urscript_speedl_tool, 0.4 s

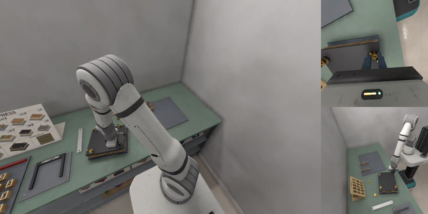R -284 686 317, 1 100 0, 15 0 -99, 18. Base. Camera 1644, 0 71 70, 100 0 0

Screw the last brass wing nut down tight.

speedl(in_tool([0.000, 0.000, 0.000, 0.01, 0.00, 0.95]), a=5)
rq_move(225)
set_base([0.000, 0.000, 0.000])
